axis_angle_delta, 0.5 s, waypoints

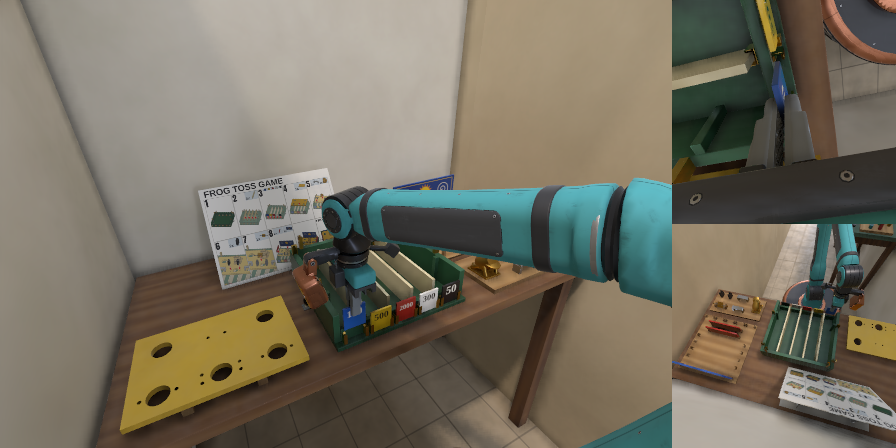R 397 97 901, 0 0 -100, -100 2 0, 4. Base. Camera -72 333 1354, 83 -36 -43, -43 -90 -6

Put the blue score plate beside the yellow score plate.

position: 0.0 -0.1 -0.4; gripper: 0.0
base: 0.0 0.0 0.0
